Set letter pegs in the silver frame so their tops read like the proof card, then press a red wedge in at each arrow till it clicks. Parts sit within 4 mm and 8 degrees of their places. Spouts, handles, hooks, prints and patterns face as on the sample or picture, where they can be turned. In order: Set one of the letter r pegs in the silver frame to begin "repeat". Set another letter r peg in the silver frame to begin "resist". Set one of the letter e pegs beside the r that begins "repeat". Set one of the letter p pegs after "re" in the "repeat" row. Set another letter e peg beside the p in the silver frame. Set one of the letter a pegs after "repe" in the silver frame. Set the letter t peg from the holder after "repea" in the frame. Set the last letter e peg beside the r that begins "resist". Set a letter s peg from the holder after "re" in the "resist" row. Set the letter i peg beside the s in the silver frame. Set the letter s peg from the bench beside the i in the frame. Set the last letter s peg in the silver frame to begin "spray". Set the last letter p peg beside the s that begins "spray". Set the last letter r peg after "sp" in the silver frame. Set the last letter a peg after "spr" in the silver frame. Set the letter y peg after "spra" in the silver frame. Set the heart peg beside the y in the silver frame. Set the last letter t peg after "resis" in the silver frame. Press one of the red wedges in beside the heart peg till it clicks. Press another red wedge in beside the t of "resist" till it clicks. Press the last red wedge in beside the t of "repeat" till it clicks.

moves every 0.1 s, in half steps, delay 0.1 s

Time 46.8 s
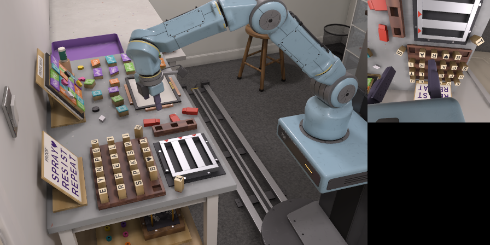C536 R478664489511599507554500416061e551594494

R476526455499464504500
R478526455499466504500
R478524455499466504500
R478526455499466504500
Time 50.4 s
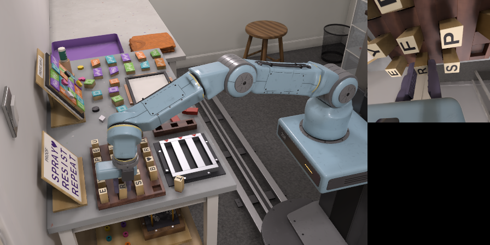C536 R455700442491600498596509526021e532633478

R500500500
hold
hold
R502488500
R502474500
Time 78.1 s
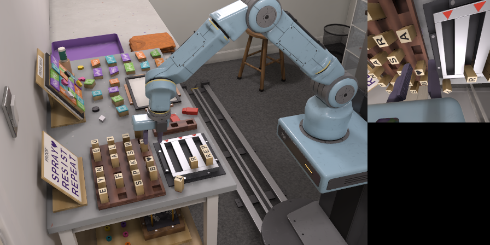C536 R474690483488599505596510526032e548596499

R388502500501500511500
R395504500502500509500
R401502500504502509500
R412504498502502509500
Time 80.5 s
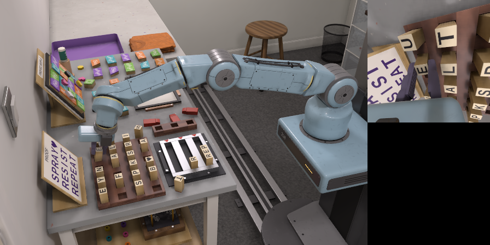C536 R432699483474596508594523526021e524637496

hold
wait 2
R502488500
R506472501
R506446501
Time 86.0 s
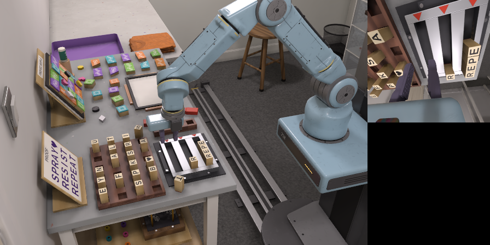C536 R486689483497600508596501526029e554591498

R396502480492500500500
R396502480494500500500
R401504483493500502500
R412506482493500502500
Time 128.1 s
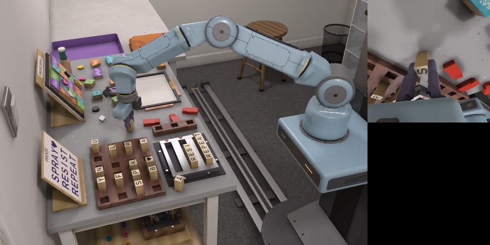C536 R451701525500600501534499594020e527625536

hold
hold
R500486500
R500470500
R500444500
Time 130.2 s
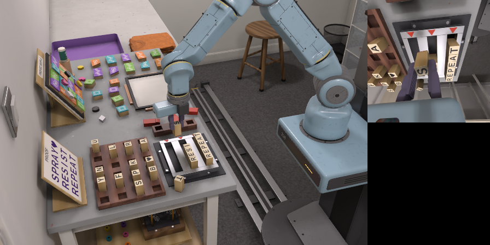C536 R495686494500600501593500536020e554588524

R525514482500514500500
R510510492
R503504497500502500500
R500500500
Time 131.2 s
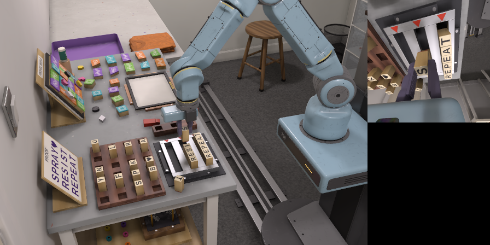C536 R500688491500600501596500526020e556586521

R500540498498500500500
R500538500
R500534500
R501522496
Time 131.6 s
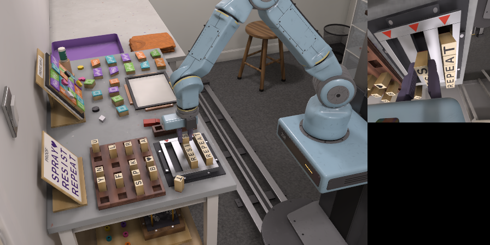C536 R500696491501600499596500526020e552590521

R504514493500500500510
R501506494500500500508
hold
hold
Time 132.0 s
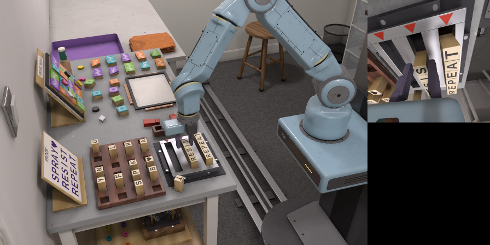C536 R500700490500600499597500526030e550592520

hold
hold
R502488500
R504474501
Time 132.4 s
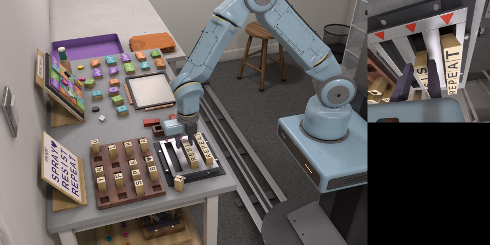C536 R500700490500600499596500526029e550592520

R501458496
R491450487
R477462467
R463484449
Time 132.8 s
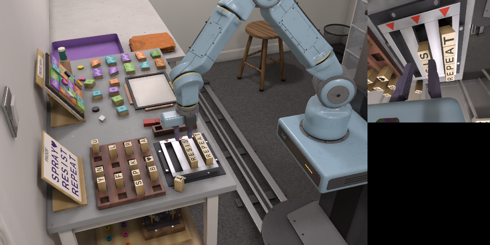C536 R499690488500600499597500526029e554588520

R447496431
R439502423502500500500
R435504413
R437504414
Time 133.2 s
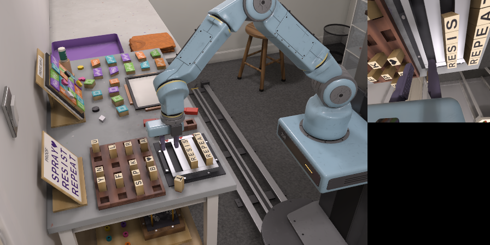C536 R488690473500600500597500526029e547595512

R439502416
R437504416
R443508424
R451508434
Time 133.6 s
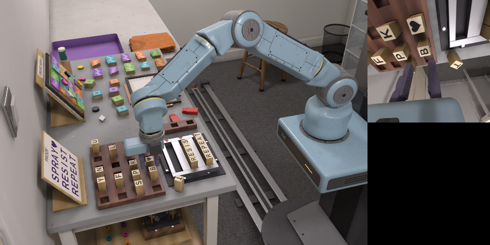C536 R474690454500600500597499526029e538608499

R466512454
R480514474
R492510492
hold
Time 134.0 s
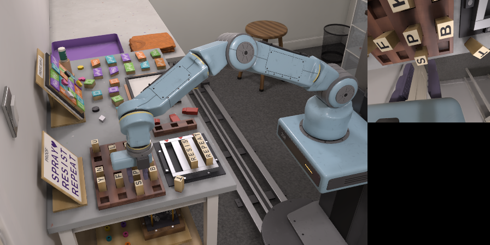C536 R468693446500600500597500526029e533620489

R500500500502500500500
hold
R500500498500500500500
R500502500
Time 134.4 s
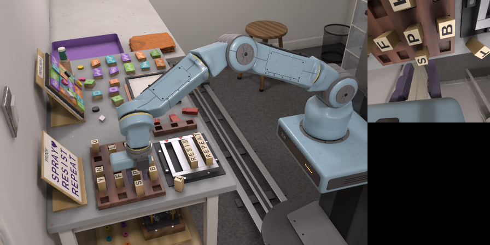C536 R467693445500600501597500526029e533621489

R500506500
R500512500
R498522500
R498528500
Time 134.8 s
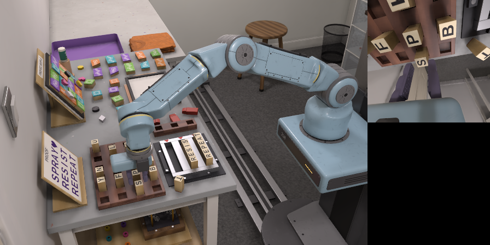C536 R467695445500600501597500526029e533621489

R497524497
R497516497
hold
hold
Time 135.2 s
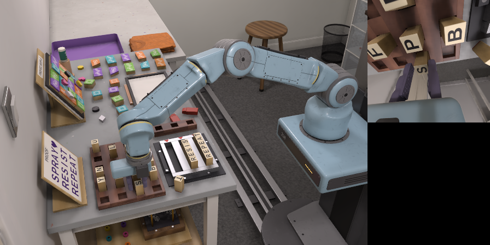C536 R467699445500600501597500526029e531624488

R500500500498500501472
hold
R500500502500500500500
hold
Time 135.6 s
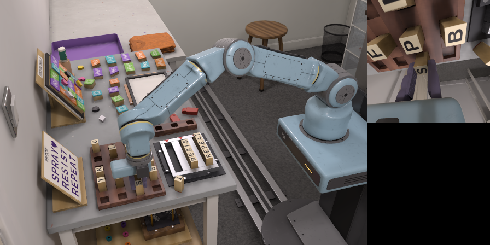C536 R467700445500600500597500526021e531624489

hold
hold
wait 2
R500488500
R500474500
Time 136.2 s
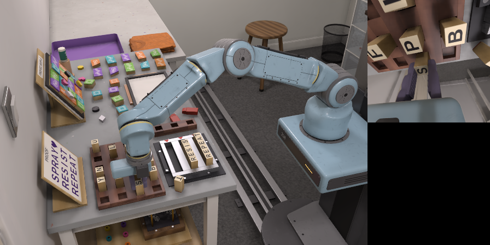C536 R467700445500600500597500526020e531624488

R500452500
R504438501
R512438509
R526450521
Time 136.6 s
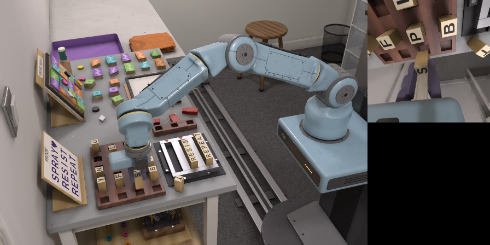C536 R467690445500600500597500526020e533620489

R544474536
R562492549
R572502558e539428559
R575504560e541434558
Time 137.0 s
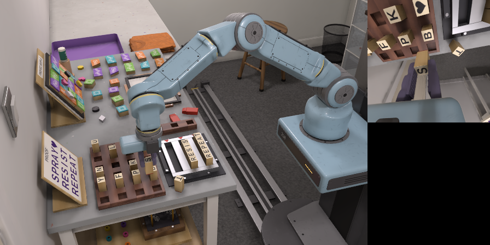C536 R476684452500600500597500526020e540607496

R573508556
R562512547
R541514533
R520514518
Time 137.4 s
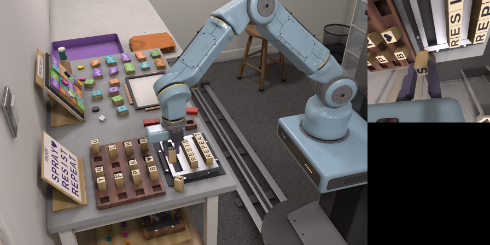C536 R492686464499600500597501526020e548594507

R507510506
hold
hold
hold
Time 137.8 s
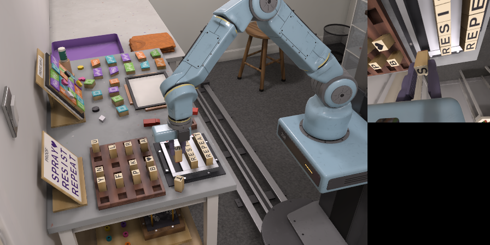C536 R494688467500600500597500526020e549593508

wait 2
R500508498
R500520498
R500534500
R502542500
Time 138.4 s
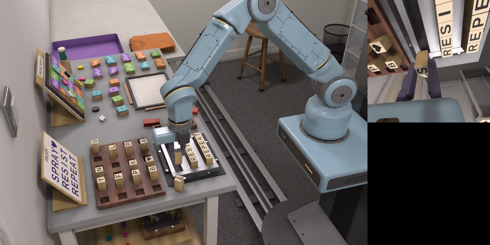C536 R494691467500600500597500526020e548594508

R502540499
R500534498
R501524496
R502516492498500500510
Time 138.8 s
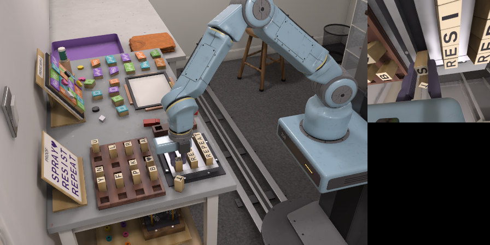C536 R494699466500600500597500526020e545597506

R501506494500500500508
hold
R500498500500500500500
hold
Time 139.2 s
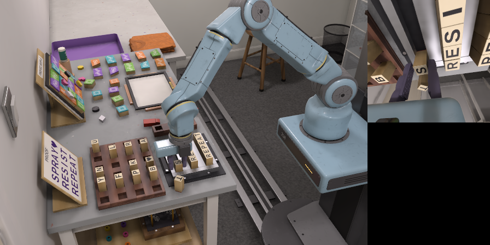C536 R495700465500600500596500526029e544598506

hold
hold
R502488500
R502476500
R496460499
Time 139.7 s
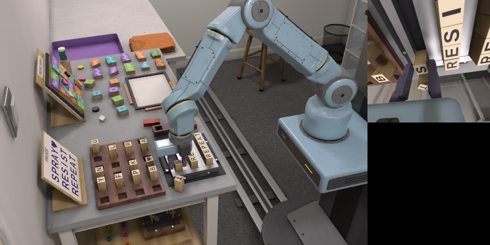C536 R495699465500600500596500526029e545598506

R484452496
R464462489
R443484481
R418500475
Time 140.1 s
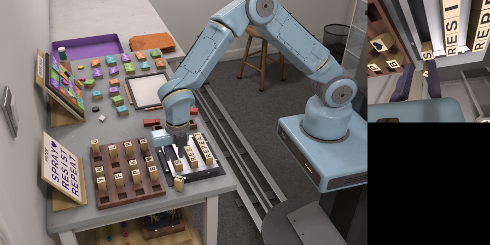C536 R491690464500600500597500526029e546596506

R408504472
R410508473
R421512478
R444514484
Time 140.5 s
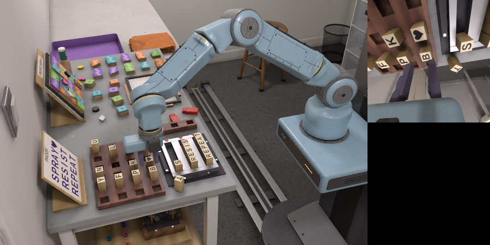C536 R472690459500600500597500526029e536610500

R471516491
R490508498
hold
hold
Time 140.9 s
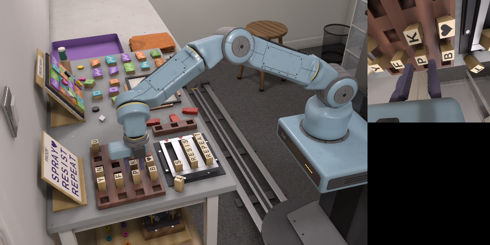C536 R464693456500600500597500526029e532619496

hold
R500512500
R499526498502500500500
R496532499
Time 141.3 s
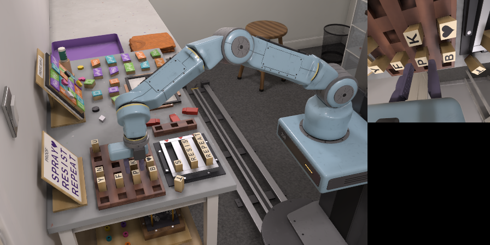C536 R464695456500600500597500526029e531619496

R496526499
R498514500
hold
hold
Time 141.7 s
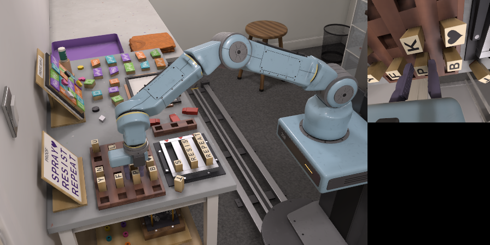C536 R464699456500600501597500526029e530622495

R500500500500502500472
hold
hold
hold
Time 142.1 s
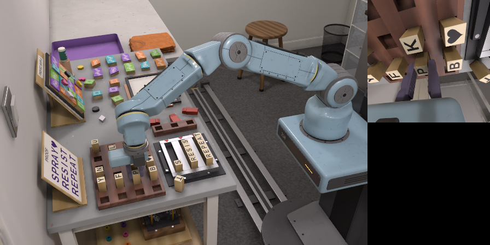C536 R464699456500600501597500525021e530622495

hold
hold
hold
hold
R500490500
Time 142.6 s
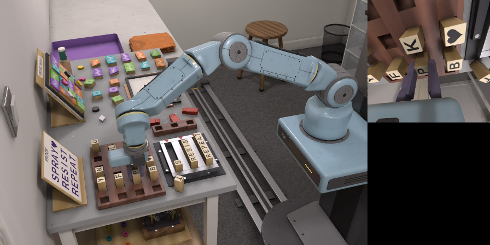C536 R464699456500600501597500525020e530622495

R500476500
R500454500
R502438500
R513440505
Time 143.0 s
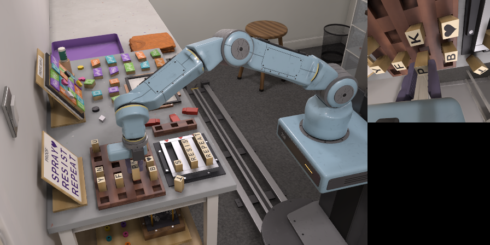C536 R464692456500600501597500525020e531620495

R526452513
R547472526
R565488537
R578500543
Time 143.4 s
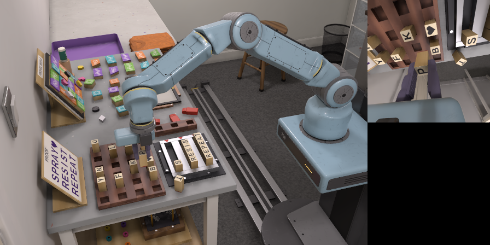C536 R471684460500600501597500525020e537610499

R582506544
R578508543
R563510535500498498500
R544514523
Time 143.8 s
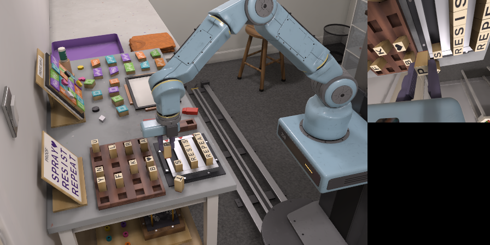C536 R488685469499600501597500525020e547595507

R523514514
R509510504
hold
hold
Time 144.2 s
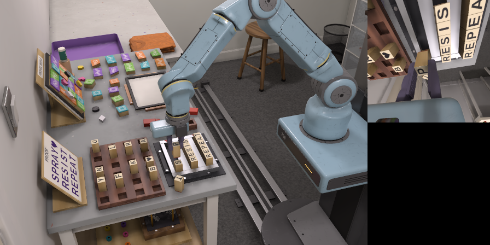C536 R493687472500600501597499526020e550592510

hold
R498508500
R498520501500500502500e490510508
R500534502e484516506
R500542502e482518499
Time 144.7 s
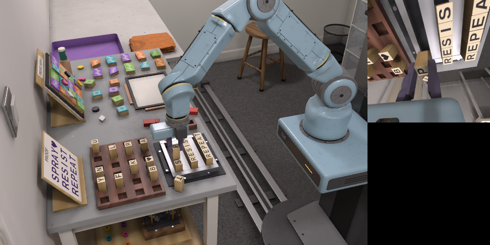C536 R493690472500600501597500526020e549593510

R500542500e483518496
R500534498e486516497
R501524496e491510496
R502514492498500500510e495506495
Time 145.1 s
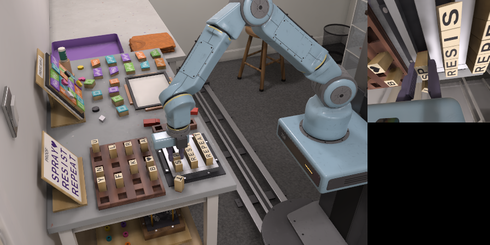C536 R493698472500600501597500526020e545597510

R501506494498500500508
hold
hold
hold
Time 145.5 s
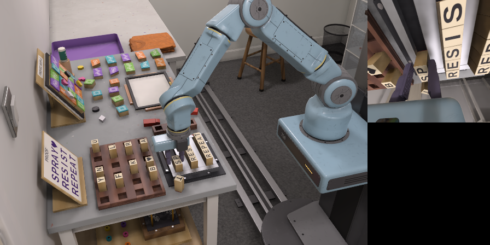C536 R493700471500600500597500526029e544598509

hold
R502490500
R504476501
R499460504
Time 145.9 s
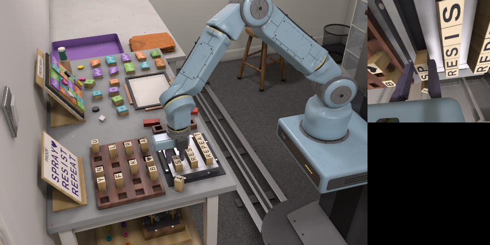C536 R493698471500600500597500526029e545598509

R488454507
R465462516
R446482525
R425496535
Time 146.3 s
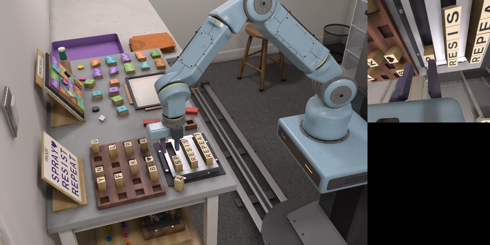C536 R488690474499600500597501526029e547595511

R413502540502500500500
R408504545
R408504545
R417506541500500500500
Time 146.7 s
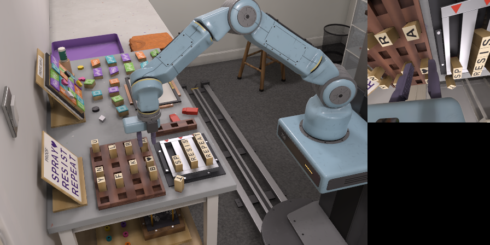C536 R469690482500600501597500526029e538604513

R430510534
R451514523
R474514512
R491510504
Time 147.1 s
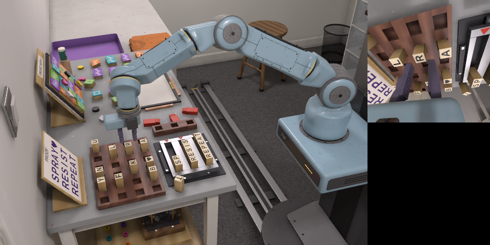C536 R456692489500600501597500526029e530617514

hold
R500500500
hold
R500502500
R500514498
R498526500
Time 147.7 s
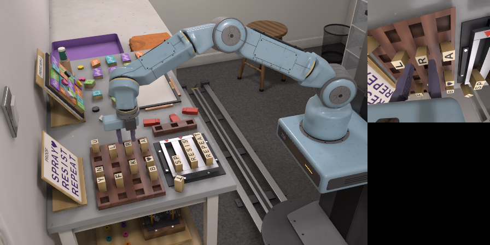C536 R455693489500600501597500526029e529618514

R496530499
R496526499
R498514500
hold
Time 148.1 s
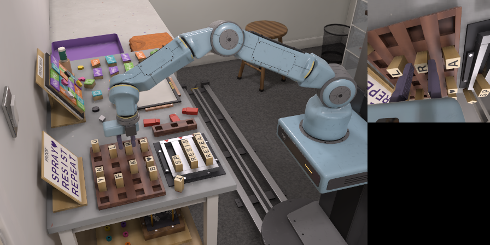C536 R455699489500600501597500526029e528621514

R500500500
R500500500500500498472
hold
hold
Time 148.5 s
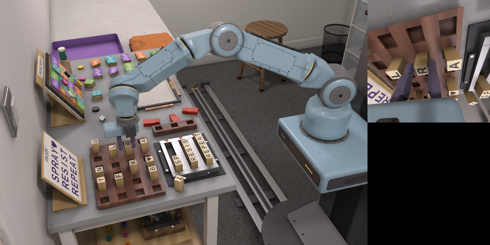C536 R455699489500600501597499526024e527622514

hold
hold
hold
hold
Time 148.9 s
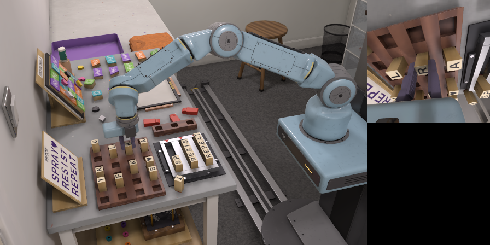C536 R455699489501600501597499526020e527622514

hold
R500488500
R500472500
R500448498
R505434497
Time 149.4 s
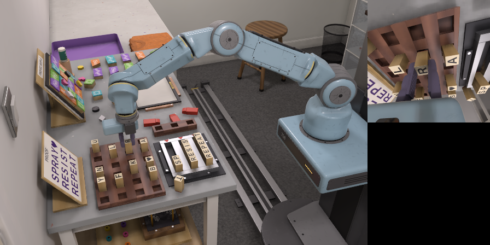C536 R455695489501600501597499526020e528621514

R518438494
R536454489
R561476480
R583494474
